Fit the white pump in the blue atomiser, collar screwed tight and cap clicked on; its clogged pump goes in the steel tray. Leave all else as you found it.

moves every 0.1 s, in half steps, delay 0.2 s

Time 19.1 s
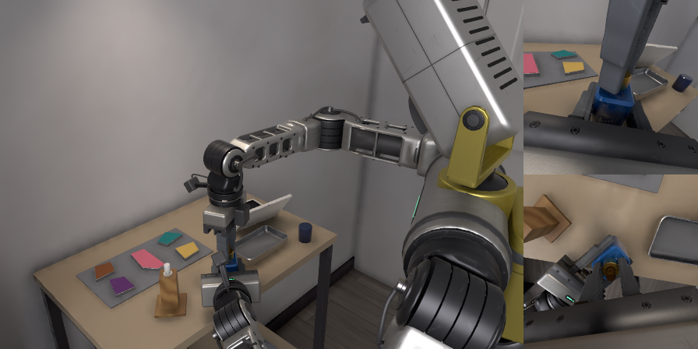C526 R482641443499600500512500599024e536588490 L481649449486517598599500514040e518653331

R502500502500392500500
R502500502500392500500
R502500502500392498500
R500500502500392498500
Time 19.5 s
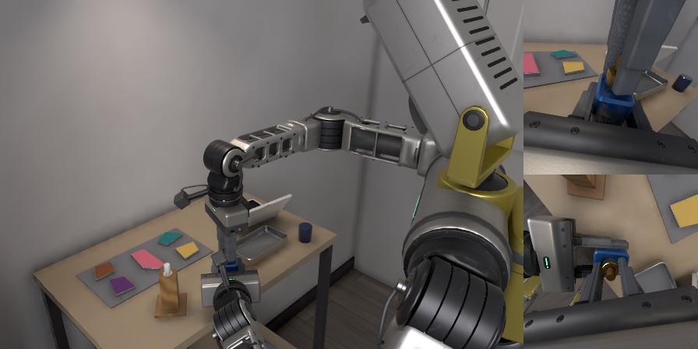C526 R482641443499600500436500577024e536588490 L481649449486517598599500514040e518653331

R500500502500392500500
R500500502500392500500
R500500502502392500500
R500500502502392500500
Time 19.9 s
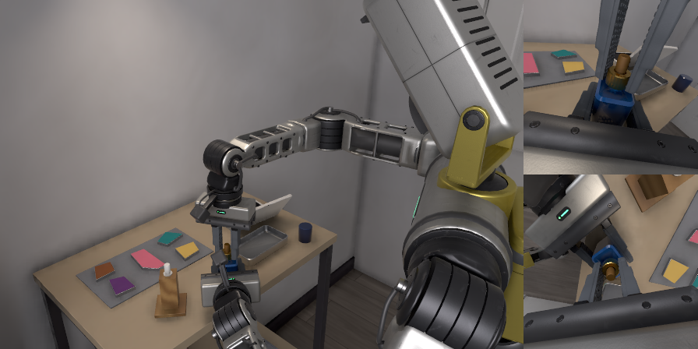C526 R482640443500600499400500506024e536588490 L481649449486517598599500514040e518653331

R500500502500390500500
R500500502500390500500
R500500502500392500500
R500500502502392500500
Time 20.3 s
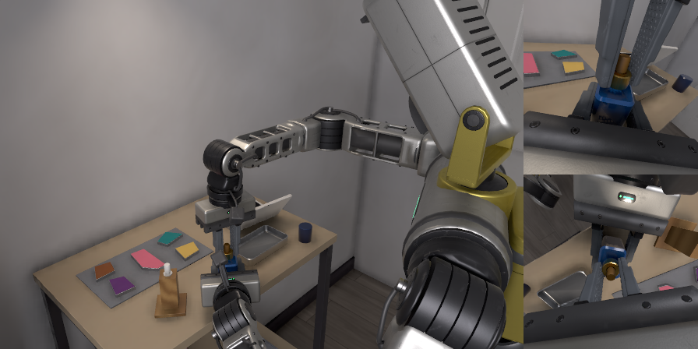C526 R482640443500600499428500431024e536588490 L481649449486517598599500514040e518653331

R500500502502392500500
R500500500500392500500
R500500500500400500510
R500500500500438500500
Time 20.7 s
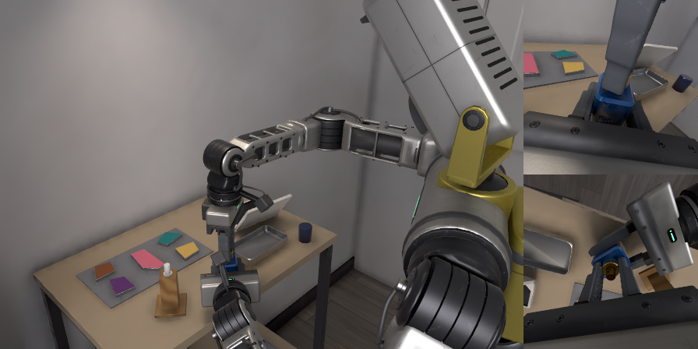C526 R482640443500600500501500400024e536588490 L481649449486517598599500514040e518653331

R500500500500478500500
hold
R500498500500506500500
R500500500500542500500
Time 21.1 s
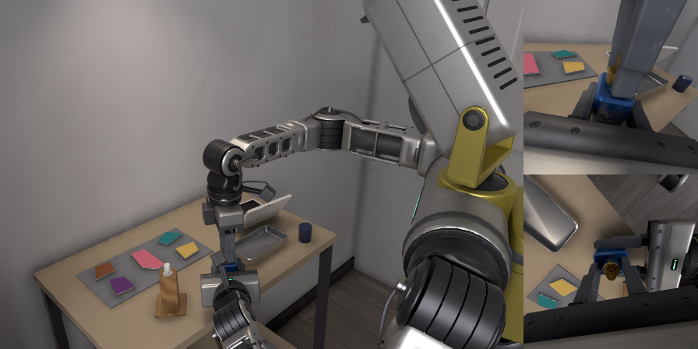C526 R482640443500600500529500404034e536588490 L481649449486517598599500514040e518653331

R500500500500582500500
R500500498500600500500
R500500498500602500500
R500500500500602500500
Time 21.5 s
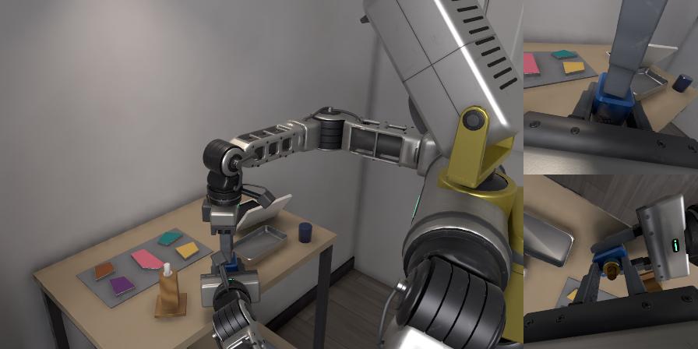C526 R482640443500600500478500402034e536588490 L481649449486517598599500514040e518653331

R500500500500602500500
R500500500500602500500
R500500500500602500500
R500500500500602500500
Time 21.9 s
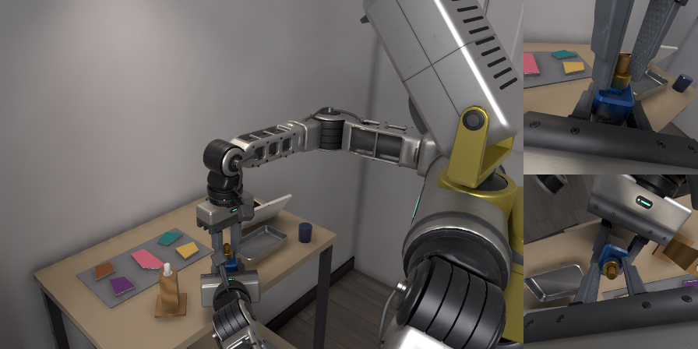C526 R482640443500600500416500445034e536588490 L481649449486517598599500514040e518653331

R500500500500602500500
R500500500500602500500
R500500500500602500500e500494502
R500500500500602500500
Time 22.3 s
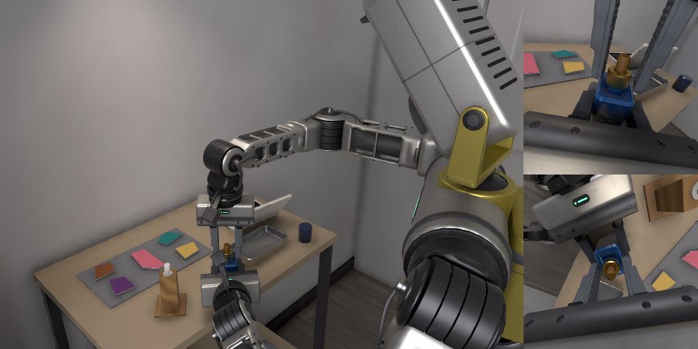C526 R482640443500600500404500528034e536588490 L481649449486517598599500514040e518653331

R500498500500594500500
R500500500500560500500
hold
hold
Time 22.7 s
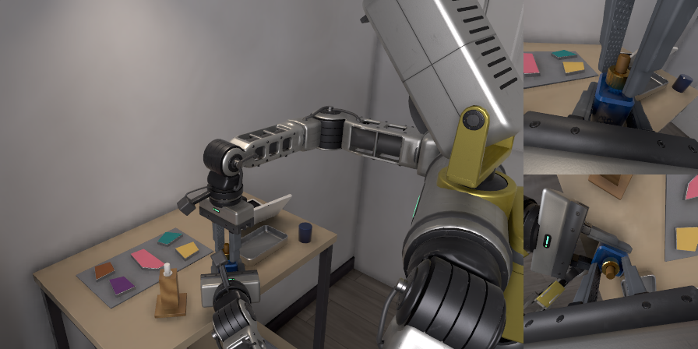C526 R482640443500600500432500574034e536587490 L481649449486517598599500514040e518653331

R500500500500500500466
hold
hold
hold
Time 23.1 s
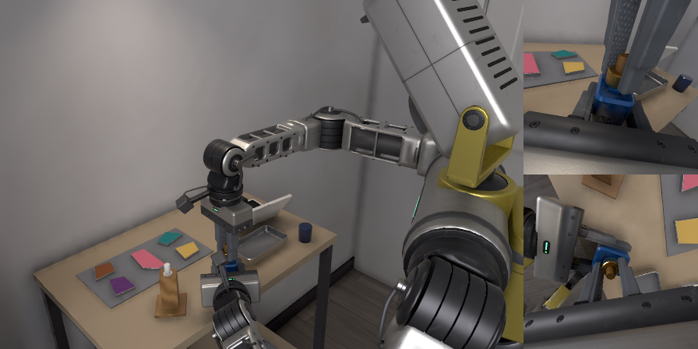C526 R482640443500600500434500575024e536587490 L481649449486517598599500514040e518653331

R500500500500492500500
R500500500500456500500
R500500500500418500500
R500500500500402500500
R500500500500398500500
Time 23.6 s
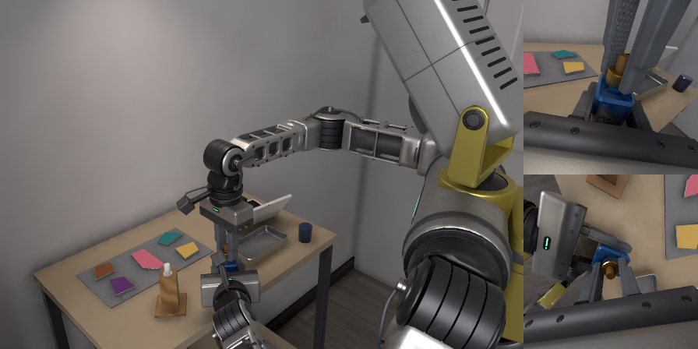C526 R482640443500600500418500558024e536587490 L481649449486517598599500514040e518653331

R500500500500398500500
R500500500500398500500
R500500500500398500500
R500500500500398500500
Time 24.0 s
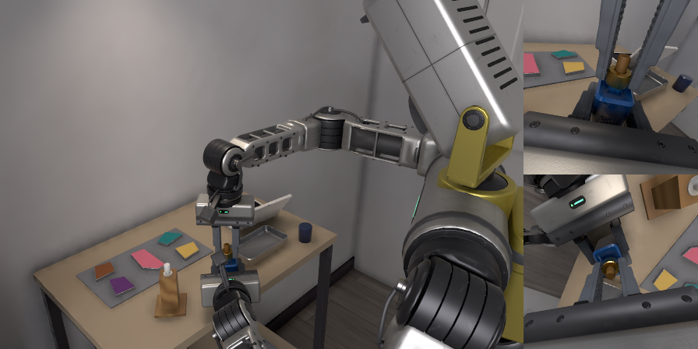C526 R482640443500600500401500485024e536587490 L481649449486517598599500514040e518653331

R502500500500398500500
R502500500500398500500
R502500500500398500500
R500500500500398500500
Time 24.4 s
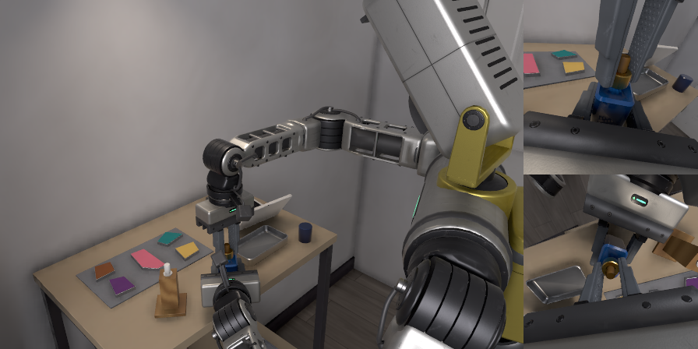C526 R482640443500600500440500420024e536587490 L481649449486517598599500514040e518653331

R500500500500398500500
R500500500500404500510
R500500500500440500500
hold
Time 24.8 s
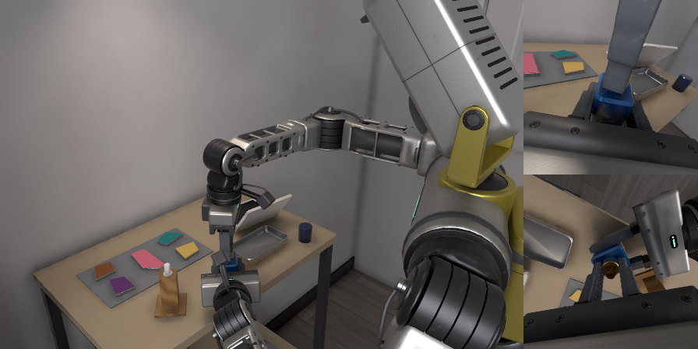C526 R482640443500600500512500401024e536588490 L481649449486517598599500514040e518653331

R500500500
R500500500500500500500
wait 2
R500500500500546500500
R498500500500592500500
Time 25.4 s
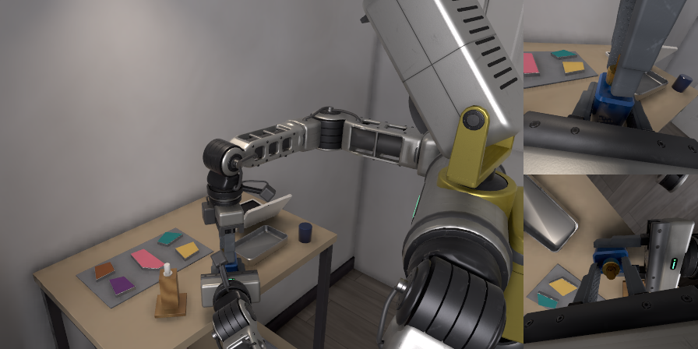C526 R482640443500600500529500404034e536588490 L481649449486517598599500514040e518653331

R498500500500606500500
R500500500500608500500
R500500500500608500500
R500500500500608500500
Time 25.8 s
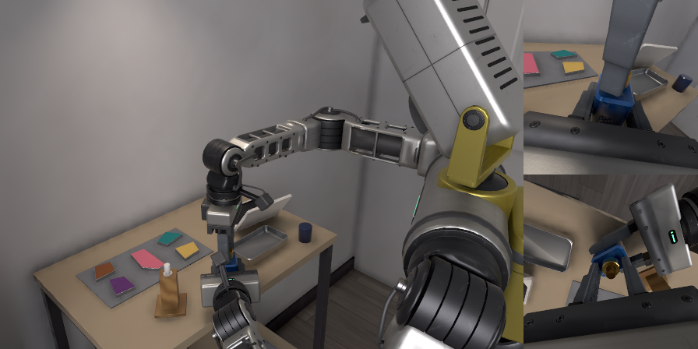C526 R481640443500600500466500406034e536588490 L481649449486517598599500514040e518653331

R500500500500608500500
R500500500500608500500
R500500500500608500500
R500500500500608500500
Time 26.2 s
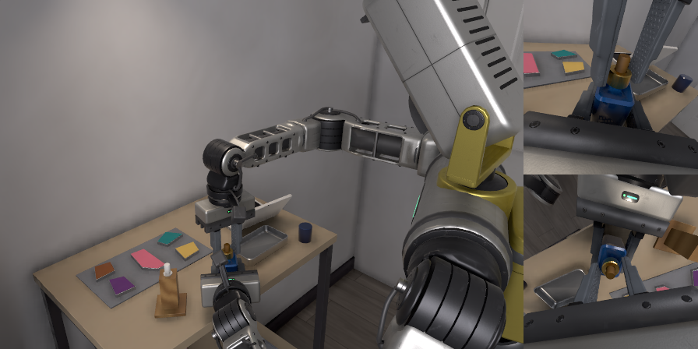C526 R481640443500600500408500461034e536588490 L481649449486517598599500514040e518653331

R500500500500608500500e498494500
R500500500500608500500
R500498500500608500500
R500500500500608500500
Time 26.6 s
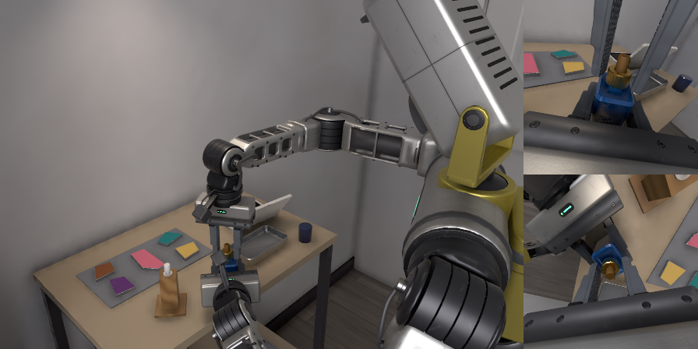C526 R481640443500600500408500540034e536587490 L481649449486517598599500514040e518653331

R500500500500608500500
R500500498500608500500
R500500500500610500500
R500500500500610500500
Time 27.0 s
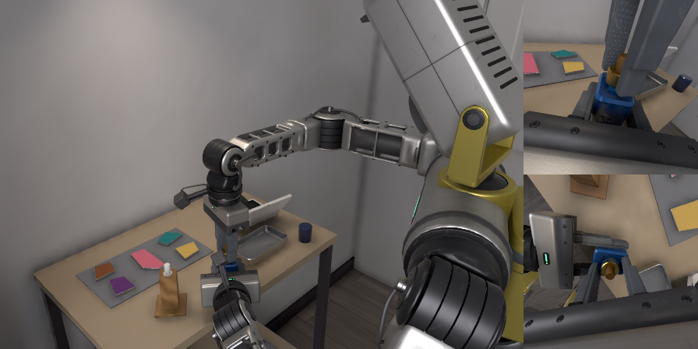C526 R481640443500600500476500597034e536587490 L481649449486517598599500514040e518653331

R500500500500608500500
R500500500500608500500
R500500500500608500500
R500500500500608500500e500494500 Le500502500
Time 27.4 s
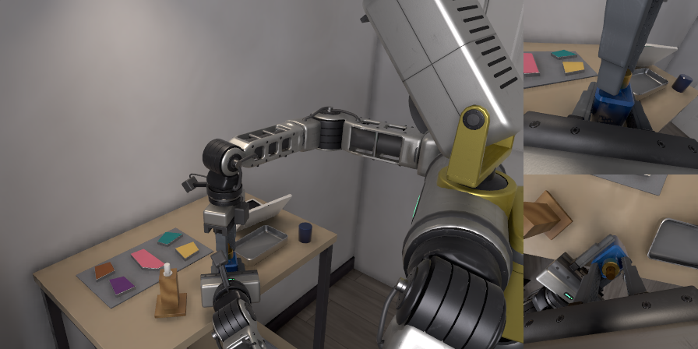C526 R481640443500600500546500589034e536588490 L481649449486517598599500514040e518653331

R500500500500608500500
R500500500500608500500
R500500500500608500500
R500500500500600500466
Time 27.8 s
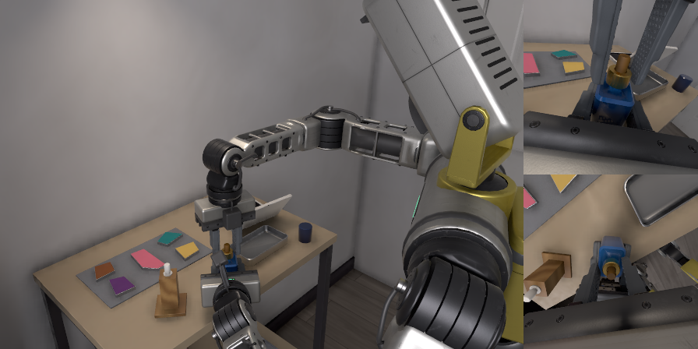C526 R481640443500600500596500527034e536587490 L481649449486517598599500514040e518653331

R500500500500562500500
R502500500500522500500
hold
R500500500500492500500
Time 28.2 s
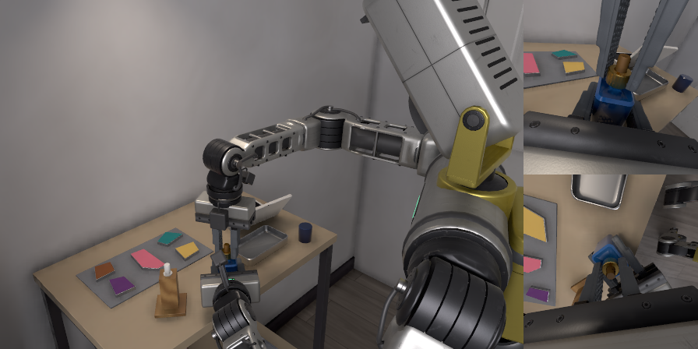C526 R481640443500600500595500469023e536587490 L481649449486517598599500514040e518653331

R500500500500454498500
R500500500500414500500
R500500500500396500500
R500500500500392500500
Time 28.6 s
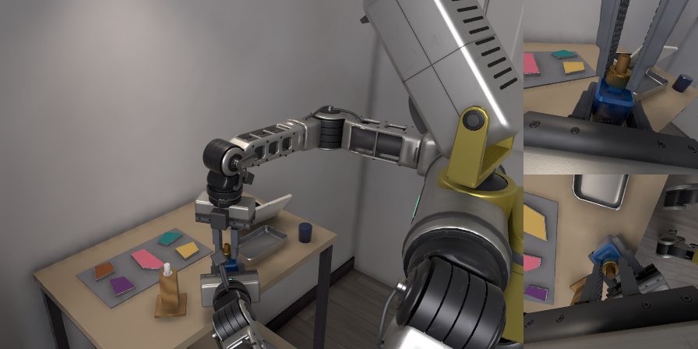C526 R481640443500600500600500492023e536587490 L481649449486517598599500514040e518653331

R500500500500392500500
R500500500500392500500
R500500500500392500500
R500500500500392500500
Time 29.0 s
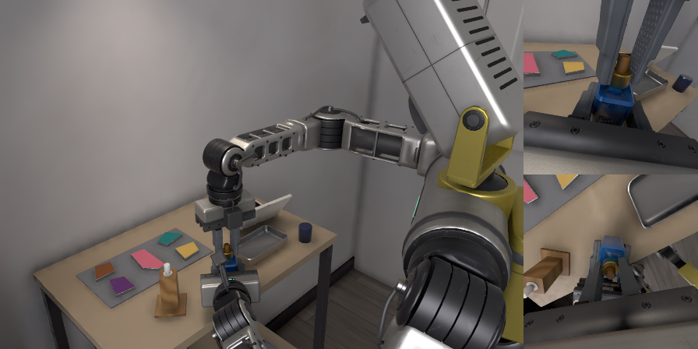C526 R482640443500600500574500567023e536587490 L481649449486517598599500514040e518653331

R500500500500392500500
R500500500500392500500
R500500500500392500500
R500500500500392500500
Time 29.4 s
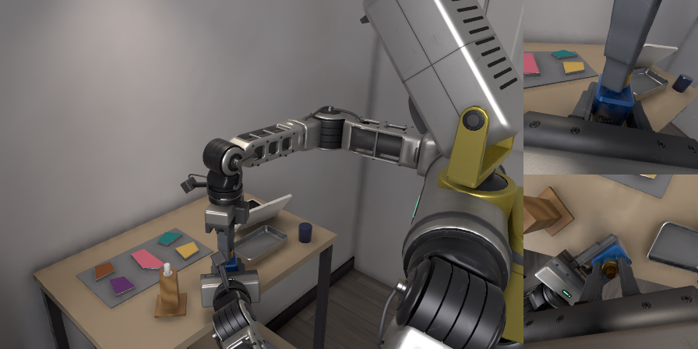C526 R482640443500600500502500600023e536587490 L481649449486517598599500514040e518653331

R500500500500390500500
R500500500500390500500
R500500500500392500500
R500500500500392500500
